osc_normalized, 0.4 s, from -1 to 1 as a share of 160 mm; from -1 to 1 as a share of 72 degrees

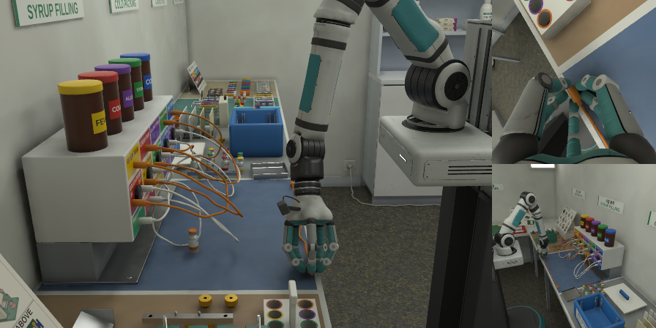R 384 273 826, -1 50 -87, -1 -87 -50, 25, tips 0 -21 146, 17 -6 145, 12 16 146, -12 16 146, -18 -6 145. Base. Camera 496 1192 1375, 2 -94 -33, -100 -2 -2

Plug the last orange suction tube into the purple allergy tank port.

[0.005, -0.038, 0.029, 0.234, -0.004, -0.003, 0.73, 0.000, 0.006, 0.002, -0.003, 0.006, 0.000, -0.007, -0.008, 0.002, 0.002, -0.009, 0.002, 0.005, 0.007, 0.000, 0.000, 0.000, 0.000]
